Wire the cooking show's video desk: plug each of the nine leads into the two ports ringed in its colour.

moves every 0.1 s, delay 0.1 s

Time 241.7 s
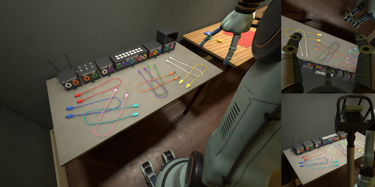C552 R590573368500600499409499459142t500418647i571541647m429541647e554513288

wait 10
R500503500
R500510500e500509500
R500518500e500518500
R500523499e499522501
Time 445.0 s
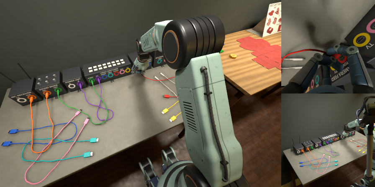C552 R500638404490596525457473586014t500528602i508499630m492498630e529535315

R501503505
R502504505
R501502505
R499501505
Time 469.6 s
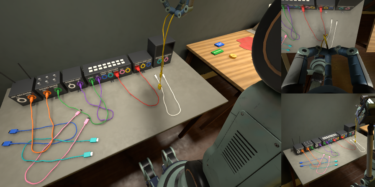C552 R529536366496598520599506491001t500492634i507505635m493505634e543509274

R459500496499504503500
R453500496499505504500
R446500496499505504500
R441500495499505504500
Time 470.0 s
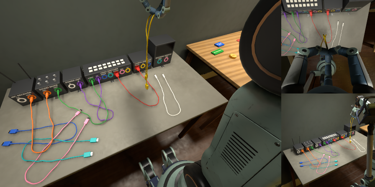C552 R511537364494598519598509485001t500492634i507505635m493505634e541510276

R439501495499505505500
R437501495500506506500
R440501495502505507500
R445502495503505508500
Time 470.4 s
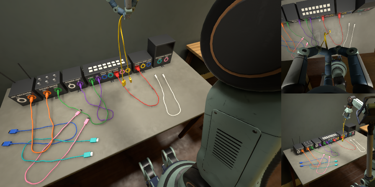C552 R484537362490598519596515476001t500492634i507505635m493505634e533514283

R452507495502504507500
R457513496501504506500
R464516497499503504500
R473517497497502501500
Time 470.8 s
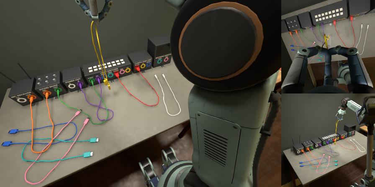C552 R462540359483596523592524470001t500492634i507505635m493505634e526516285

R485516496494502498500
R495516495492502495500
R507519493491501493500
R516523491490500492500
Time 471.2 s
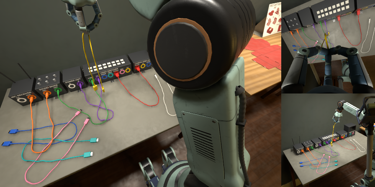C552 R454547357486598516592519465001t500492634i507505635m493505634e519521290

R525524489491500492500
R530526488492500493500
R535528486494500495500
R538530485497500497500
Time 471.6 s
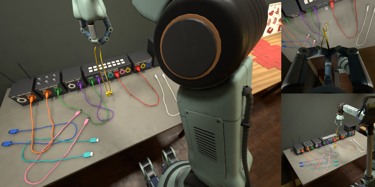C552 R465558352498600503593503464001t500492634i507505635m493505634e523519288

R542532483498500498500
R544534482
R543537483
R543541484
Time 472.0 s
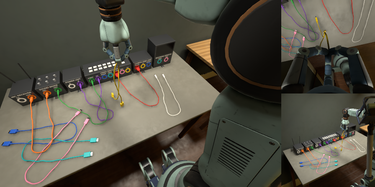C552 R482572345500600499593500464001t500492634i507505635m492504634e536511276

R541543484
R541545483
R541546484
R540546484
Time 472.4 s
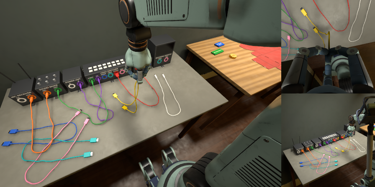C552 R501591338500600499593500464001t500492634i507505635m493504634e545507265

R538545485
R536545486
R534544487
R533544487
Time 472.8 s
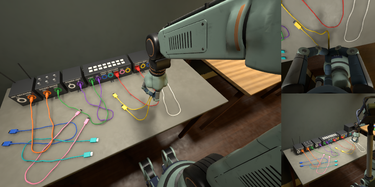C552 R518611331500600499593500463001t500492634i507505635m493504634e546507260

R530542488
R528542488
R524536491499500499500
R520531492497500499500
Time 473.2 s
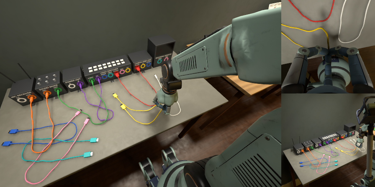C552 R532630326500600499593500463001t500492634i507505635m493504634e544507264

R515525494496500499500
R512521495495500498500
R511518497495500499500
R510516497496500499500
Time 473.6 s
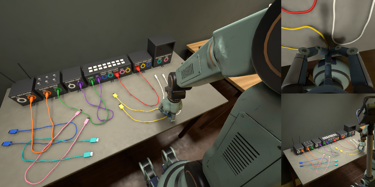C552 R539642322501600493593496464001t500492634i507505634m493504634e543510274

R506509498
R501503499
hold
hold
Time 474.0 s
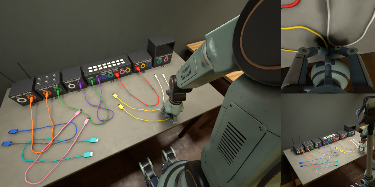C552 R542646321502599489593494464001t500492634i507505634m493504634e542511280

R500501501i490493492
Rt500503496i494496494m506496494
R500499500t500495498i503501497m497501497
R500495500t500490498i509504498m492505498
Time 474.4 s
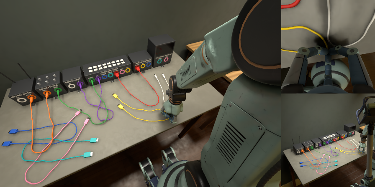C552 R542647321502599489593494464001t500492634i507505634m493504634e542511280

R500488500t500489499i510505499m490506499
R500481500t500492500i508504501
R498474500500498500500t500497500m496502500
R495470502500494500500
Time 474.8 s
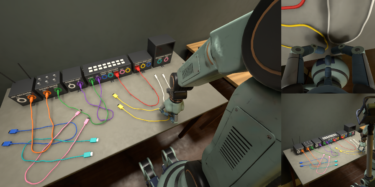C552 R542642321502599490593494464021t500481632i516509632m484509632e543510275

R489478505500486499500
R482489509500478498500
R476495513500471498500
R472497514500466498500
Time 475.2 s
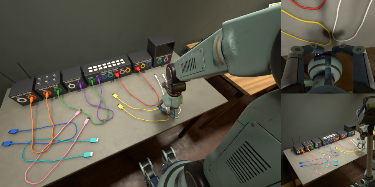C552 R537632324506599491598493483023t500480632i517510633m483510632e543508269

R470497514501464497500
R470497514502464498500
R471497514502465499500
R471496514502464499500
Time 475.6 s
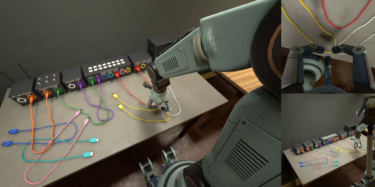C552 R525631330513599497593489535023t500480632i517510633m483510632e541509273

R471496514503464499500
R471497514503464499500
R471497514503464500500
R471496515503464501500
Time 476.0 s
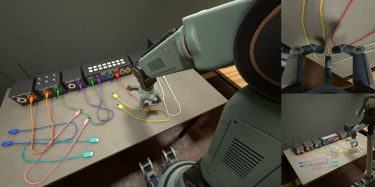C552 R512630337514599508561485578023t500480632i517510633m483509632e539510276

R472496514503464501500
R472497514503464501500
R472497514502464501500
R472496515502464501500
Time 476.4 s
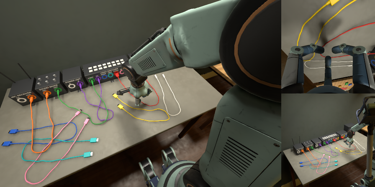C552 R499628343506598517511482598023t500480632i517510633m483509632e536511278

R472496515503464502500
R471497515502465502500
R470500516502466502500
R468505517502469502500
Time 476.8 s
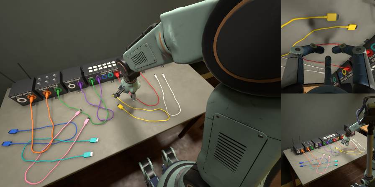C552 R486627350493598520460479589023t500480632i517510633m483509632e533513282

R466515518501478502500
R467524518500489502500
R475521513500496501500
R485514507
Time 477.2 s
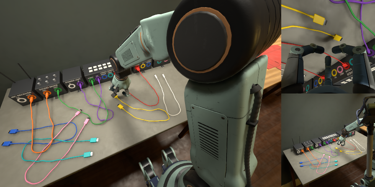C552 R471633358484597517434477571023t500481632i517510633m483509632e525520292

R494506503
hold
R500500500
hold
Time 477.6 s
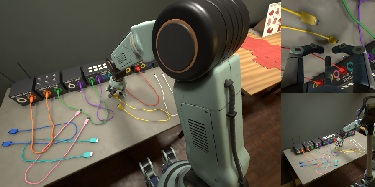C552 R467636360484597517433477571023t500481632i517510633m483509632e522522295

Rt500505505
Rt500514505
Rt500520497
Rt500526483
Rt500526480
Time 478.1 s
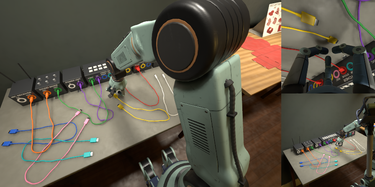C552 R467636360484597517433477571012t500496634i517510633m483509632e522522295

Rt500523479
Rt500519479
Rt500512485
hold
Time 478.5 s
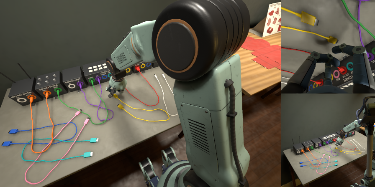C552 R467636360484597517433477571026t500525608i517510633m483509632e522522295

hold
R499507496500499500500
R498515492500497500500
R497523490500496500500
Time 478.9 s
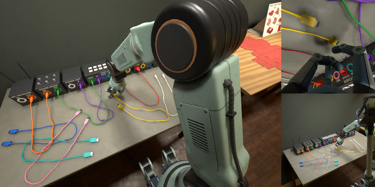C552 R467639358484597517432477570028t500528602i517510633m483509632e521523295

R496528490500496500500
R497524493
R499514498
R501507499
